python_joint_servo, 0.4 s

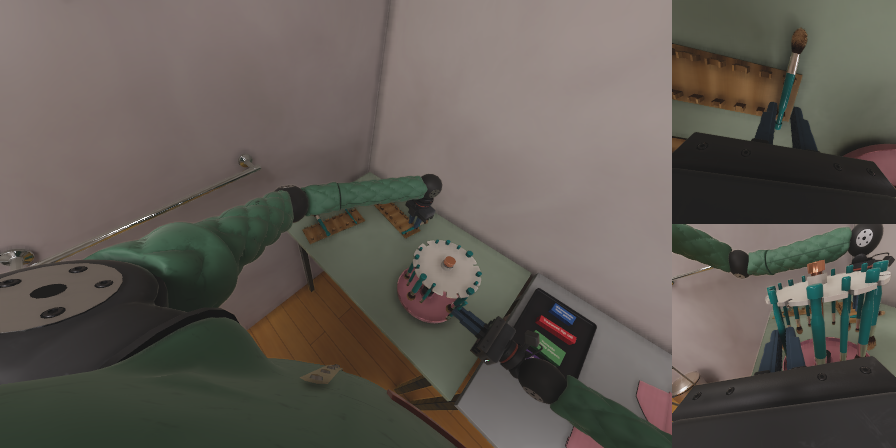R joints 8 73 -61 127 31 26 8, 458 -206 929, 45 89 0, 89 -45 0, 8. L joints 57 15 -74 74 57 -87 17, 839 -45 821, 0 0 -100, -62 -78 0, 21. Torso joints 810. Base. Camera 134 24 1565, 59 25 -77, 38 -92 -1
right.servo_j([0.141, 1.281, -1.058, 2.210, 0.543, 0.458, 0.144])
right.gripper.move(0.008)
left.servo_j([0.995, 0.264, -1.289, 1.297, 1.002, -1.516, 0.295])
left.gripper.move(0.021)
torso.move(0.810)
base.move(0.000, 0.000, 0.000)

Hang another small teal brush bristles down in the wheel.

right.servo_j([0.140, 1.278, -1.056, 2.213, 0.545, 0.453, 0.141])
right.gripper.move(0.005)
left.servo_j([0.995, 0.268, -1.288, 1.301, 1.002, -1.516, 0.295])
base.move(0.000, 0.000, 0.001)
